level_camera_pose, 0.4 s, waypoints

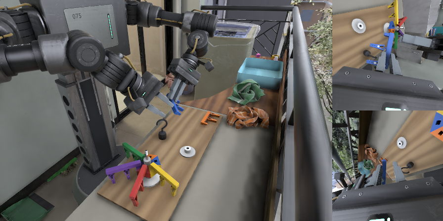R -11 320 521, 62 73 28, -65 68 -34, 30. L 15 323 600, -44 71 -55, -68 -66 -30, 12. Camera 525, -1 53 85, 100 3 0
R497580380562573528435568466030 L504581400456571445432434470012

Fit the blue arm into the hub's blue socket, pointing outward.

R503583386568567530431572495030 L504581400456571445431434470000
